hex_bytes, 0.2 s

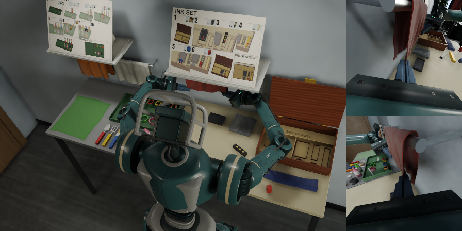R 79 1328 1281, -70 32 63, 64 -9 76, 2. L -118 1351 1371, 95 32 -7, -11 10 -99, 2. Base. Camera 1512, -11 75 65, 99 15 0

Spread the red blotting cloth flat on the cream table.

80E7987D38148098E1FFF8248687D27E9814716FFF800800800
